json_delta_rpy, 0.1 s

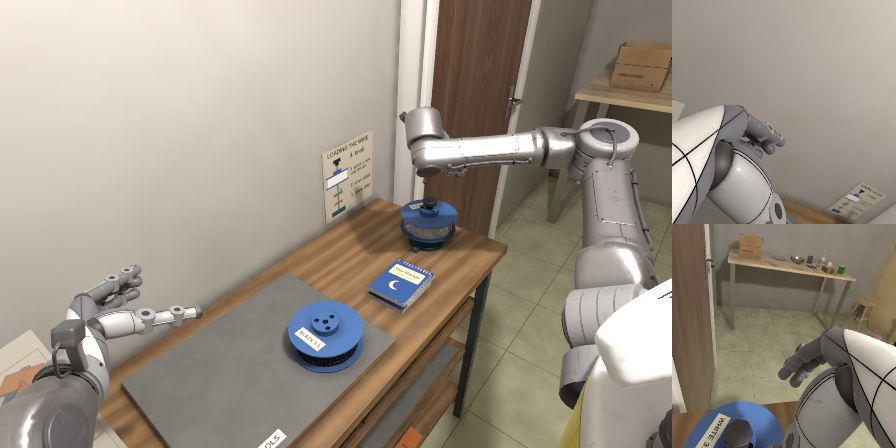R 434 -700 1107, 23 -33 -91, -71 -70 7, 74, tips 11 6 134, 26 96 135, 7 96 135, -11 43 71. L 645 35 1234, -13 -96 -26, -99 13 0, 104, tips 9 10 133, 25 -112 135, 7 -113 135, -11 -113 131. Base. Camera 244 308 1599, 38 -75 -54, -90 -42 -4

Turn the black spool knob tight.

{"right": {"position": {"x": -0.3, "y": -0.3, "z": 1.4}, "rotation": {"roll": -0.4, "pitch": -0.3, "yaw": 0.5}, "grip": 0.72}}
